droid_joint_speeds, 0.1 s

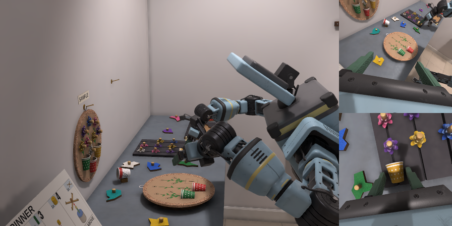R joints 107 67 -76 109 -113 72 43, 573 -365 820, 43 0 -90, 2 -100 0, 53. L joints 65 82 -3 113 124 -72 150, 465 341 1049, 40 -71 -58, -86 -50 1, 110. Torso joints 307. Base. Camera 352 1472 1506, 16 -95 -26, -99 -16 -1

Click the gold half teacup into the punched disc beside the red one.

[0.06, 0.01, -0.15, -0.01, -0.02, -0.10, 0.04, 0.52, 0.04, -0.01, -0.02, 0.00, 0.00, -0.02, 0.01, 0.00, -0.005, 0.000, 0.000, 0.00]
